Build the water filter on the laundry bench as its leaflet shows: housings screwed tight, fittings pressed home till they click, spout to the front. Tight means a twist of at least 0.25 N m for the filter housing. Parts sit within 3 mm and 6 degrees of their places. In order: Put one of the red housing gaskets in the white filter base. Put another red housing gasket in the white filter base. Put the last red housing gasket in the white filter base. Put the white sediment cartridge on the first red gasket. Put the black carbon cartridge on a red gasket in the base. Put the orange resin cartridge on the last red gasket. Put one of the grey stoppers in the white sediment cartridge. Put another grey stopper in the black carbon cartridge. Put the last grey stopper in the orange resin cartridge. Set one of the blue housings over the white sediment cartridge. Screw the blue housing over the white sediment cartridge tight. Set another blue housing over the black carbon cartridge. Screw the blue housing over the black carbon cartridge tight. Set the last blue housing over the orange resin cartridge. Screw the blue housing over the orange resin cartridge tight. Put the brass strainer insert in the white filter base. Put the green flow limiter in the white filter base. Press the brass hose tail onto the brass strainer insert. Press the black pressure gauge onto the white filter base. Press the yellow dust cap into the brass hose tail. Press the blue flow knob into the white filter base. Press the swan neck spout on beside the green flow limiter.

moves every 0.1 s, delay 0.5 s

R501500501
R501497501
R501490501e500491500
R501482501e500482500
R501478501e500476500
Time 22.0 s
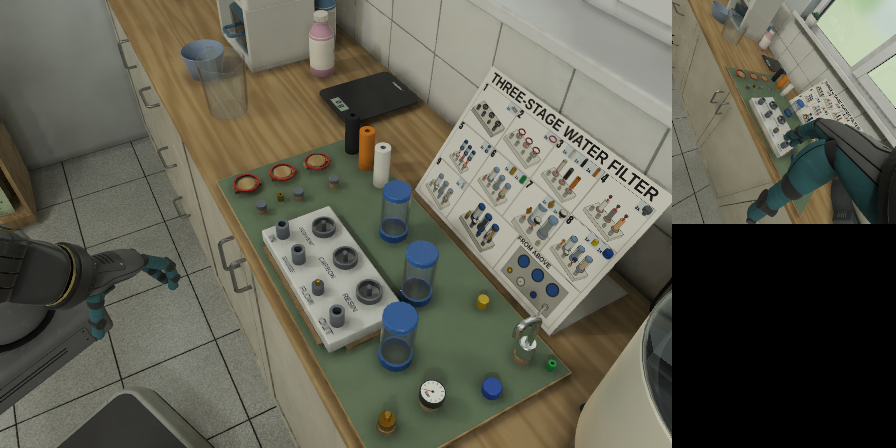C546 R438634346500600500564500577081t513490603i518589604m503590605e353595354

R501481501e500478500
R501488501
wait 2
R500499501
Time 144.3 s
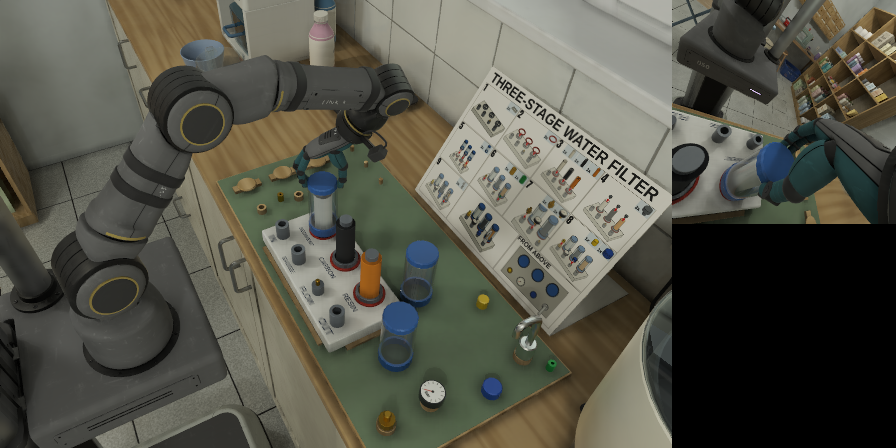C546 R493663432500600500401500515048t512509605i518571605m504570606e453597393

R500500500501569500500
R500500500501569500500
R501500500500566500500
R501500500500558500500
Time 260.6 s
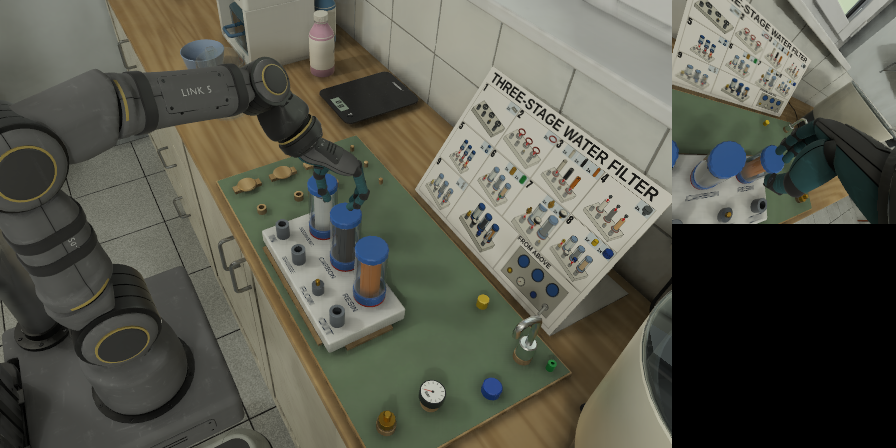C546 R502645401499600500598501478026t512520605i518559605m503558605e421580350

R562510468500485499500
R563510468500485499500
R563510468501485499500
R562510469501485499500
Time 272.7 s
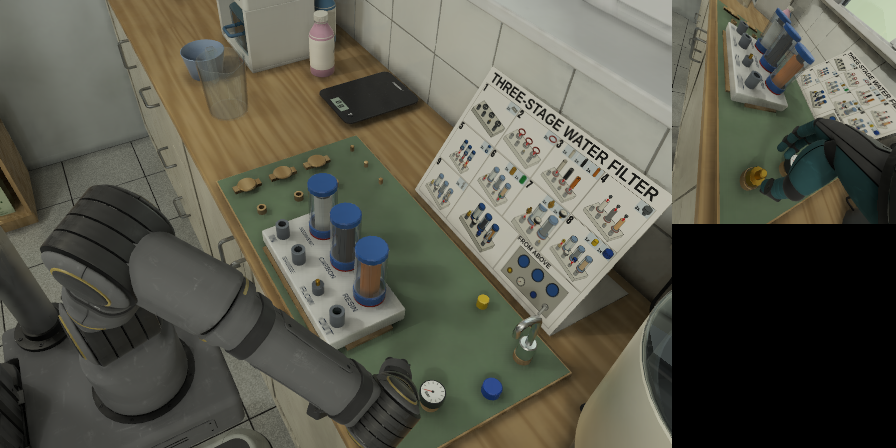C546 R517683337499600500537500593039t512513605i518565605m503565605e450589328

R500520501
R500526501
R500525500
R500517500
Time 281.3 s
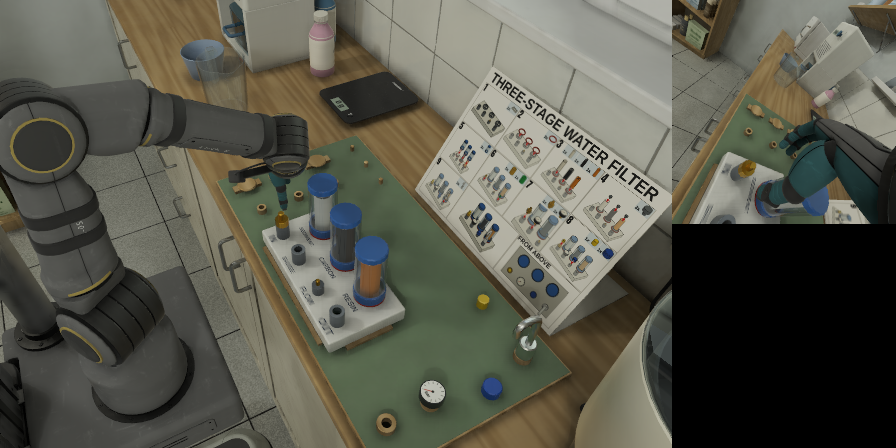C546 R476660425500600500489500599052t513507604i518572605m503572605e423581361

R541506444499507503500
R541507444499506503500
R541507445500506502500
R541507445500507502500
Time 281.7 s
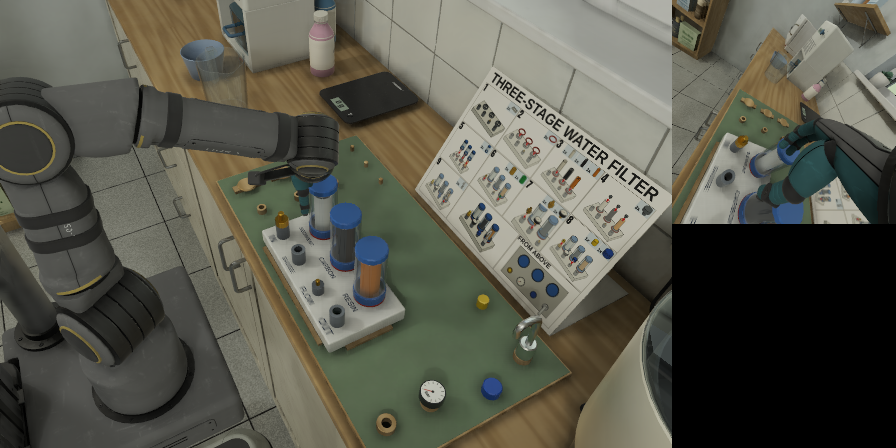C546 R487651409497600500495500600052t513507604i518572605m503572605e421581361

R541507445500507502500e534509465
R541508445499507503500e534513463
R540509446500507502500
R539511447500507502500
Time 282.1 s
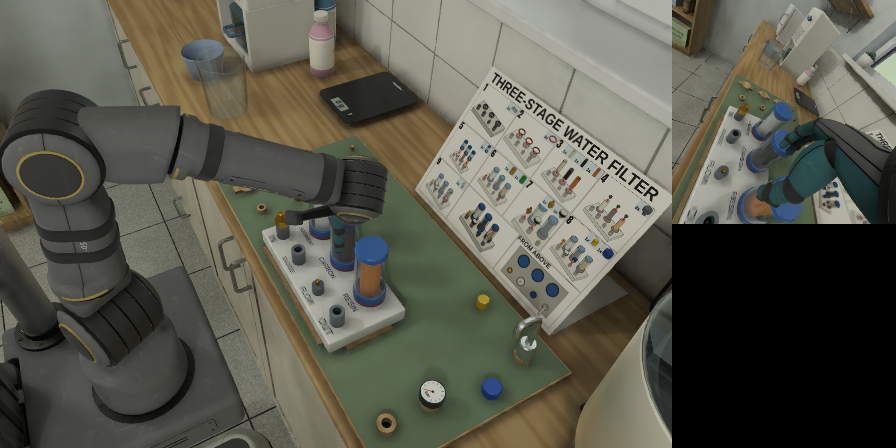C546 R501653391493600500502500600052t513507604i518572605m503572605e433581353

R537516450500506502500
R535523453500505502500
R530531460500505502500
R525539468500504501500
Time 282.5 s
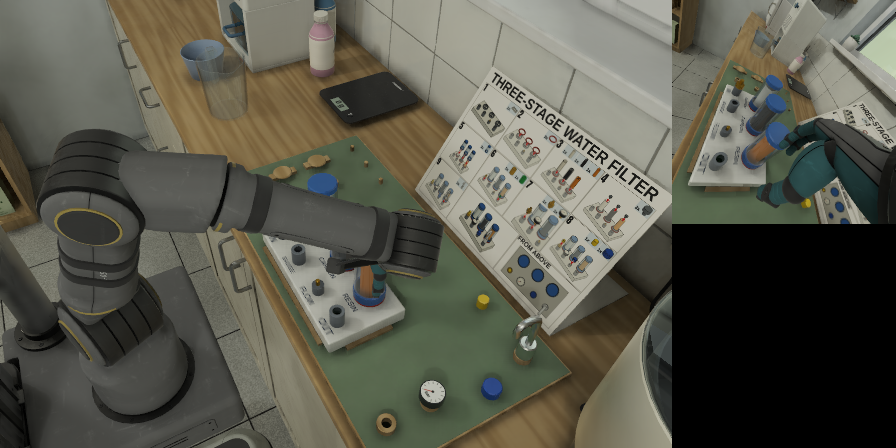C546 R515656372490600501510500599052t513507604i518572605m503572605e445583342

R518544476499503501500
R513547483499502500500
R508544490
R504538495
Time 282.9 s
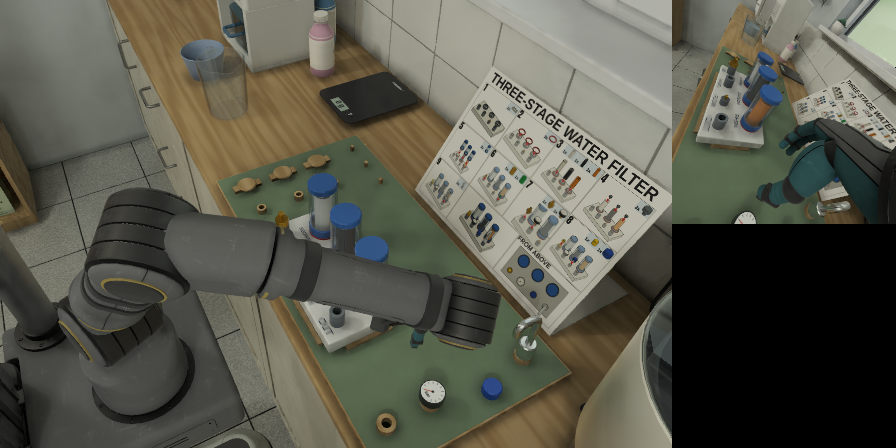C546 R528662355487599503517500599052t513507604i518572605m503572605e457591331

R502527498
R500515499
hold
hold
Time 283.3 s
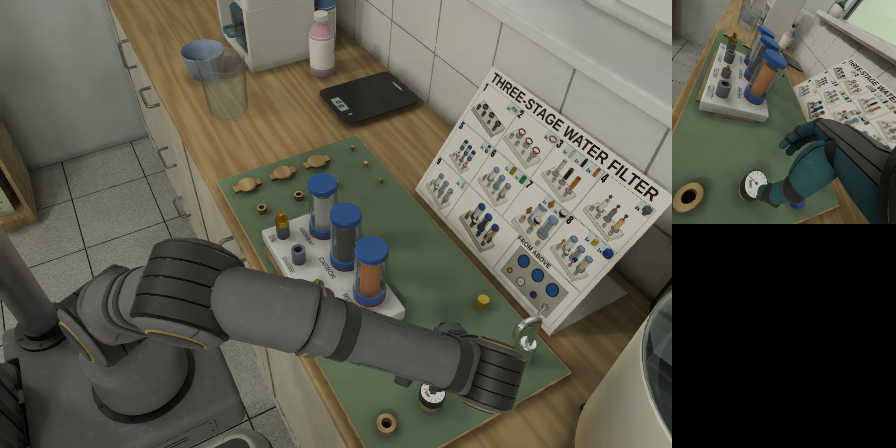C546 R534677347486599503521500598052t513507604i518572605m503572605e466600325

hold
hold
R500506501
R499513501
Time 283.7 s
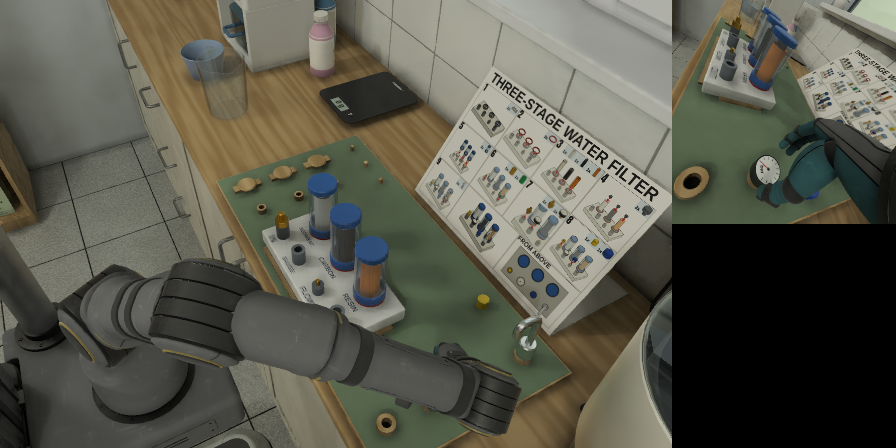C546 R535686346486599503521500598052t513507604i518572605m503572605e469604322

R499517501
R500516501
R500511501
hold
hold
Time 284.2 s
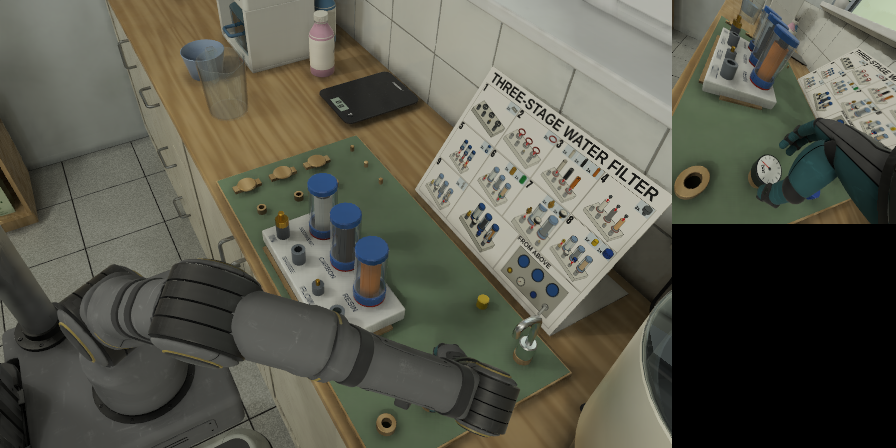C546 R535687346487599503521500598052t513507604i518572605m503572605e469604322

hold
Rt500503500i500497500m500497500
Rt500509500i500492500m500492500
Rt500512500i500488500m500488500
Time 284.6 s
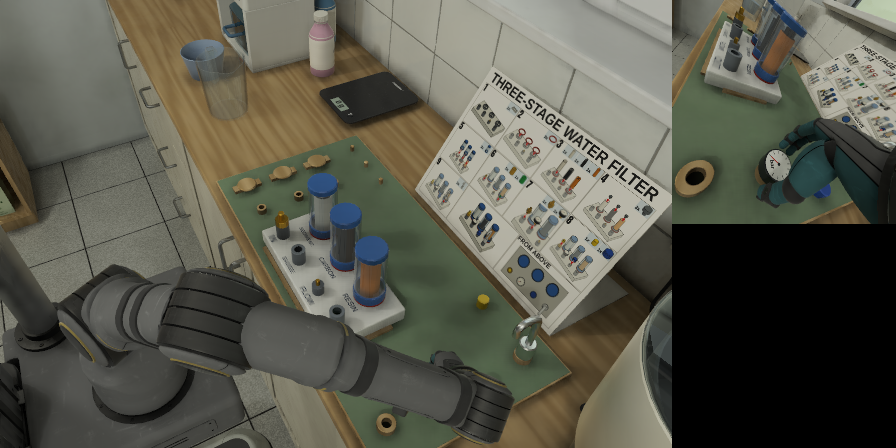C546 R535692346486599503521500598052t513507604i518572605m503572605e471607321

Rt500512500i500488500m500488500
Rt500504500i500498500m500498500
Rt501508499i500495499m501499499
Rt502519495i499489497m501496498
Rt502526492i499484495m501492497
R500498500
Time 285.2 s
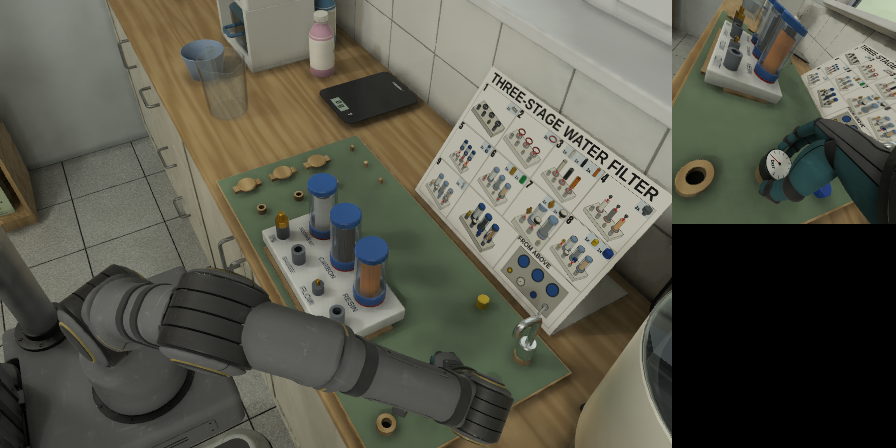C546 R535692346487599503521500598039t513514605i518565605m503565605e471607321

R500487500t502526492i499481495m500489497
R500473500
R499455502
R497443504i500481495
R492437511
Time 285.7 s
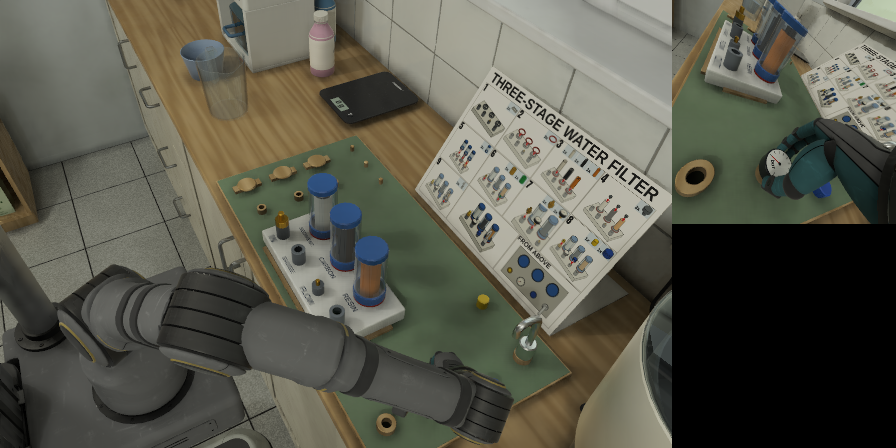C546 R535692346487599503521500598033t513517604i518562605m504563605e471607321

R486438519
R477446530
R470456539
R464469546
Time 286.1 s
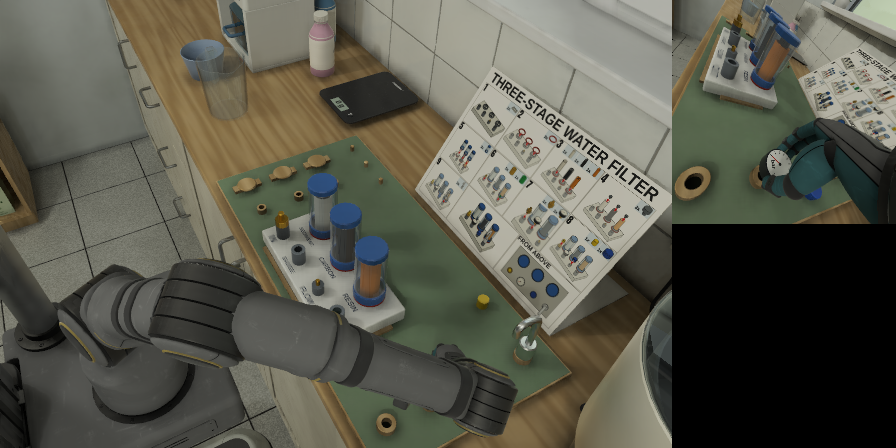C546 R534684346487599503521500598032t513517604i517562605m503562605e468603323

R461480550
R459490553
R458495554
R458498555
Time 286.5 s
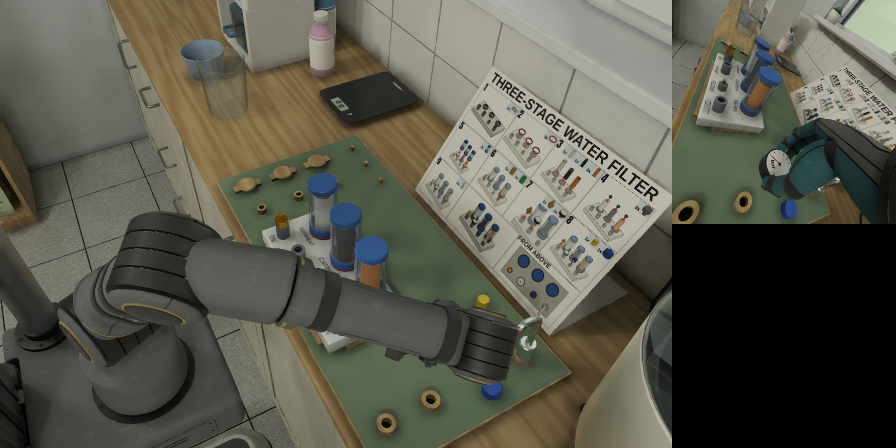C546 R530664352487599502521500598032t513517604i518562605m503562605e460593329

R458498555
R457498555
R458498553
R458501553e460502533
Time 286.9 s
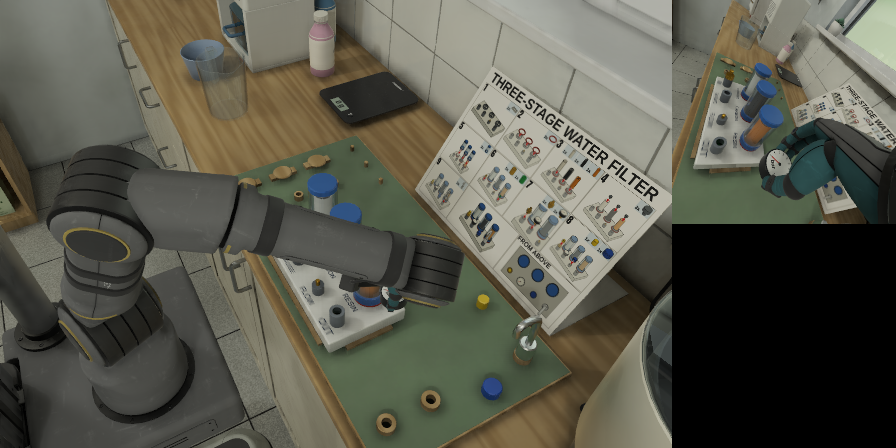C546 R517655368487599502521501598032t513517605i518561605m503562605e447584340

R460506551e464505528
R464518546e474505519
R470528539e488502508
R478538528e505499497
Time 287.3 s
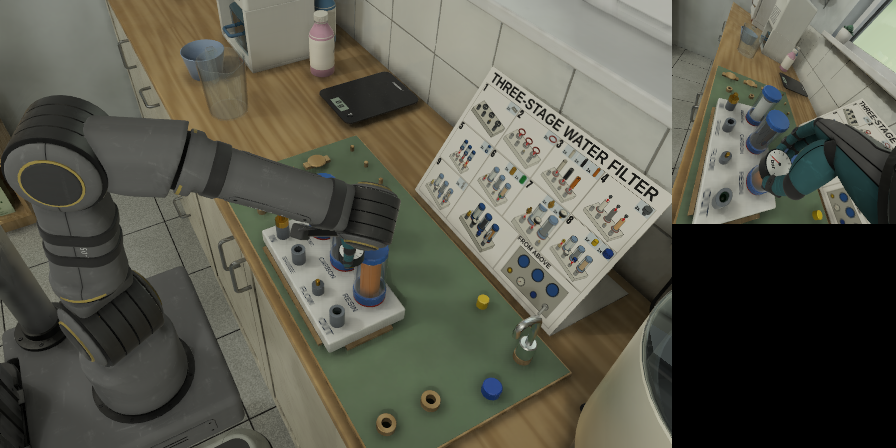C546 R502654387487599502521501598032t513517605i518561605m503562605e433581353

R486543519
R493541510
R498534504
R500521501
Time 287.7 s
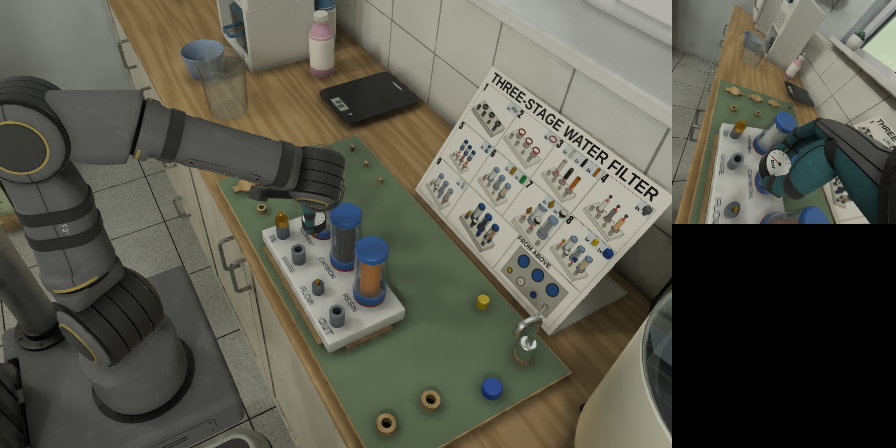C546 R488656404487599502521501598032t513517605i518561605m503562605e420582363

hold
hold
hold
hold
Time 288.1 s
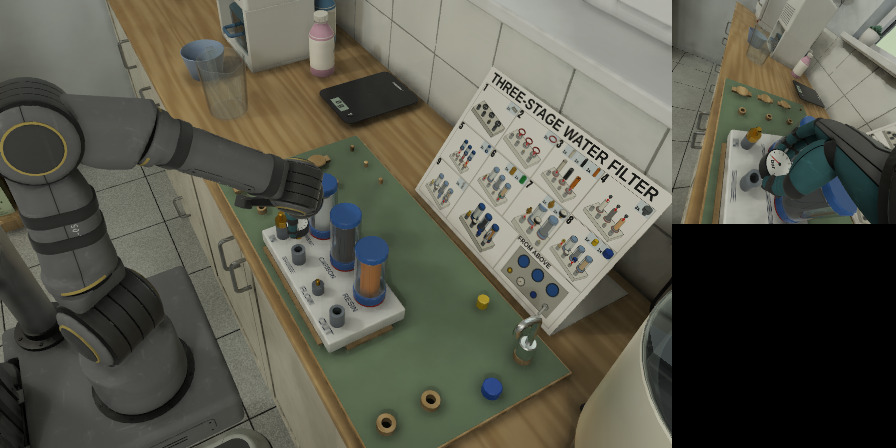C546 R481670412486599502521501598032t513517605i519561605m503562605e425581360

hold
R502500499
hold
hold
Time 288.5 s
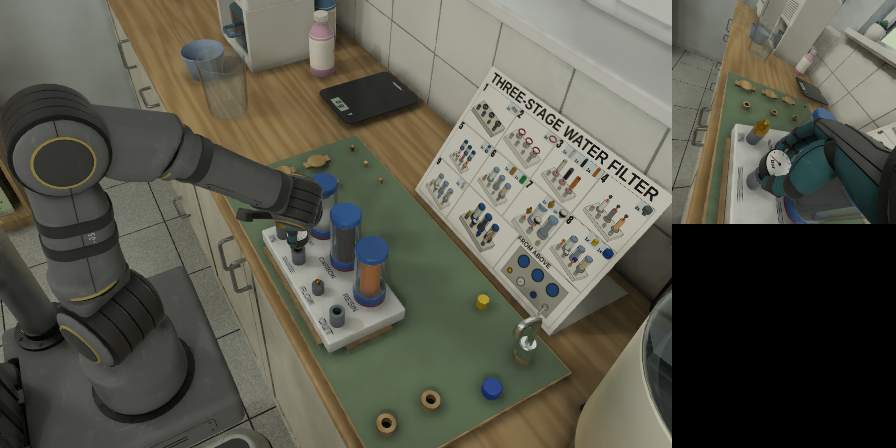C546 R481675413487599502521501598032t513517605i519561605m503562605e431581356

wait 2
R500500500
R500501500
R500506500
R500511500
R501515500
R501515500
R500511500
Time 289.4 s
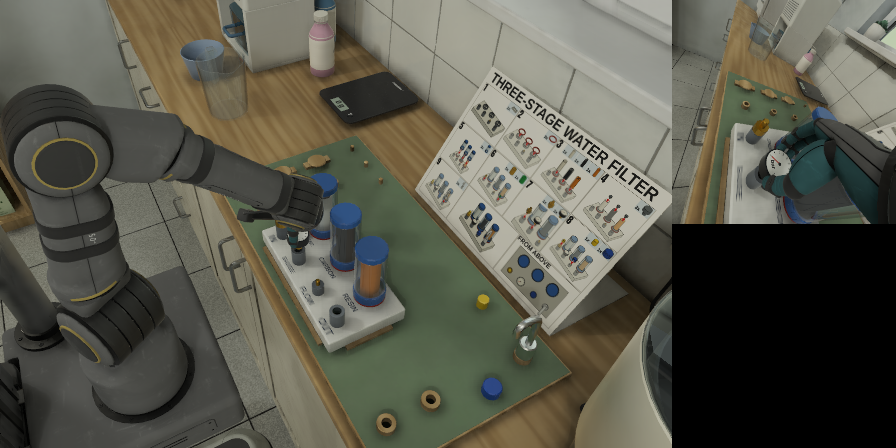C546 R481676413487599502521500598032t513517605i519561605m503562605e431581356

hold
hold
hold
R501500500
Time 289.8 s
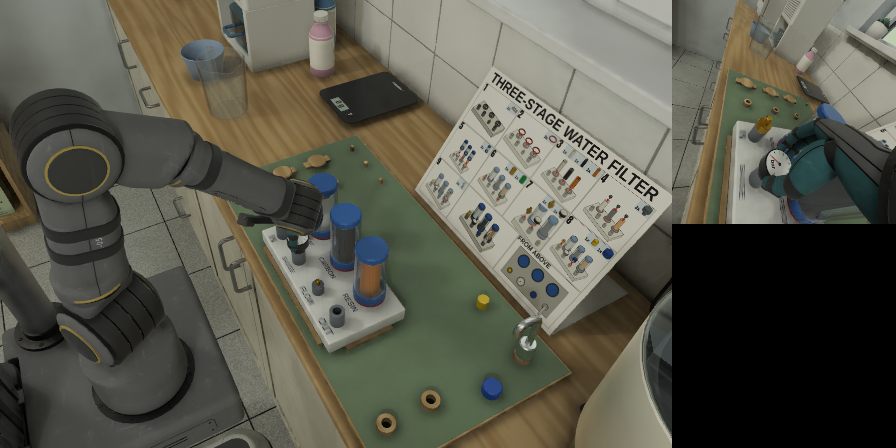C546 R481679413486599502521500598032t513517605i519561605m503562605e436581354

R501497500
hold
hold
Rt502528491i498482495m501491498
hold
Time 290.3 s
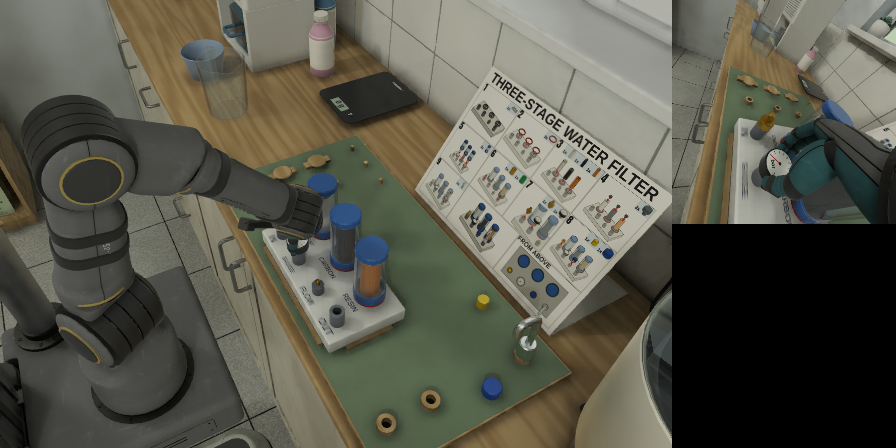C546 R481680413487599503521500598032t513517604i519561605m503561605e438581352

hold
Rt501514497i500491498m500495499
Rt501500500i501500500m499500500
Rt500499500i501501500m500501500
Rt500499500i500502500m500502500
Rt500499500i500502500m500502500
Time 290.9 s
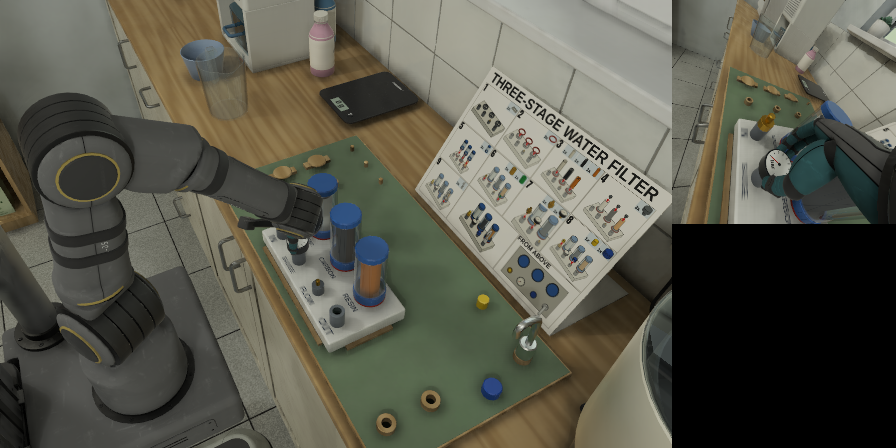C546 R481680413487599502521500598034t513515605i518562605m503562606e437581353

Rt500498500i500503500m500503500
Rt500492500i500507500m500507500
Rt500494500i499506500
Rt500496500i499504500
hold
R500493499t500501500
R500480499
R502463499500501500500
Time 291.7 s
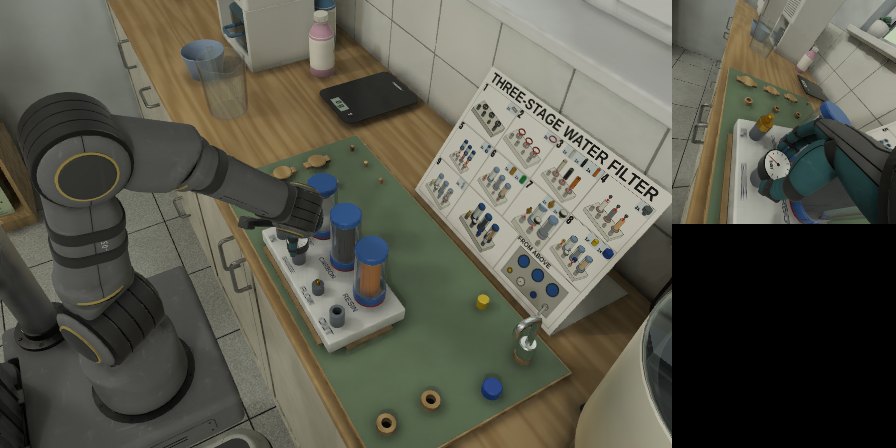C546 R481680413487599502521500598045t513510605i519568605m503568606e437581353

R504448499e446504534
R510439498500504500500
R520438495500509500500
R534448491500515499500
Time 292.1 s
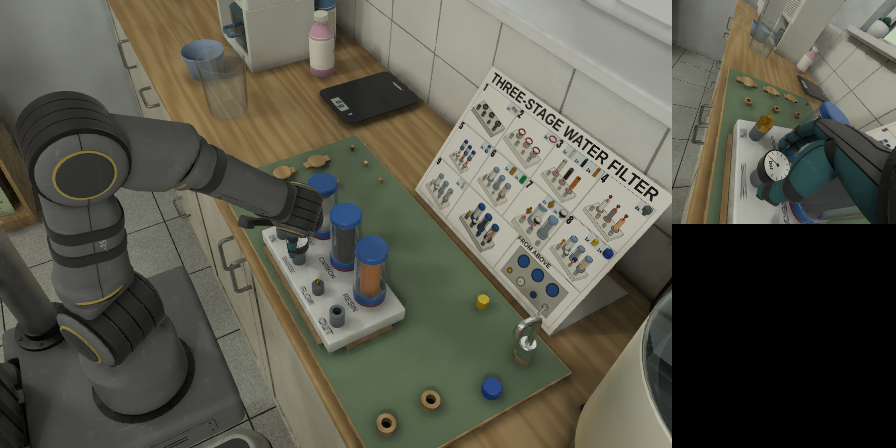C546 R481679413486599502521500598049t513508605i518570605m503570606e436581353

R550464486499521498500
R561484483499525498500e526496493
R566501482498528498500e539494482
R567513481498529498500e549494463
